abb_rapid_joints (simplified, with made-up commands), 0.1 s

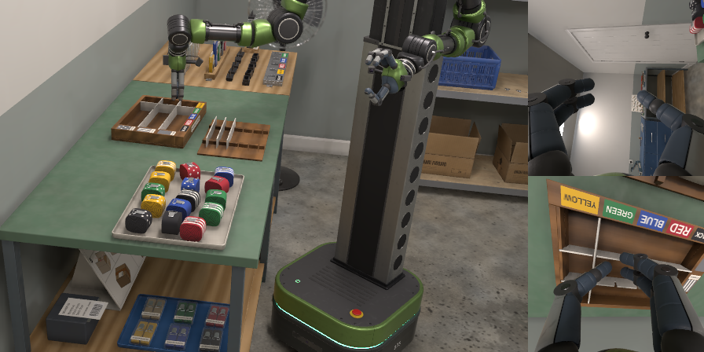R joints 34 11 82 -33 -94 -89, 429 -514 89, 8 9 -99, 61 78 12, 11, tips 0 -15 145, 12 14 146, -12 13 146. L joints 3 -41 136 2 -35 -9, 442 220 349, 99 -6 16, 17 11 -98, 55, tips 0 37 135, 12 -35 135, -12 -36 136. Torso joints 817. Base. Camera 1850 1063 845, -69 -57 -44, -66 75 7
T_ROB_R: MoveAbsJ [34.4,11.1,82.1,-33.4,-94.4,-88.7], v10, fine, tool0;
T_ROB_R: g_MoveTo 10.9;
T_ROB_R: Set_thumb [0.0,-14.6,144.9];
T_ROB_R: Set_index [11.5,13.7,146.3];
T_ROB_R: Set_middle [-11.5,13.1,146.1];
T_ROB_L: MoveAbsJ [2.6,-40.6,135.7,1.6,-35.4,-9.5], v10, fine, tool0;
T_ROB_L: g_MoveTo 55.5;
T_ROB_L: Set_thumb [0.0,36.9,134.8];
T_ROB_L: Set_index [11.5,-35.4,135.5];
T_ROB_L: Set_middle [-11.5,-35.9,135.6];
Set_torso [817.1];
Set_base [0.0,0.0,0.0];

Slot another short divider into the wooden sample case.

T_ROB_R: MoveAbsJ [27.5,3.5,92.1,-31.9,-85.8,-106.4], v400, fine, tool0;
T_ROB_R: g_MoveTo 11.9;
T_ROB_R: Set_thumb [0.0,-15.1,144.8];
T_ROB_R: Set_index [11.5,14.1,146.3];
T_ROB_R: Set_middle [-11.5,13.3,146.1];
T_ROB_L: MoveAbsJ [2.6,-40.7,135.7,1.5,-35.4,-9.4], v10, fine, tool0;
T_ROB_L: g_MoveTo 55.2;
T_ROB_L: Set_thumb [0.0,36.9,134.4];
T_ROB_L: Set_index [11.5,-35.7,135.5];
T_ROB_L: Set_middle [-11.5,-36.3,135.6];
Set_base [0.0,-0.1,0.0];
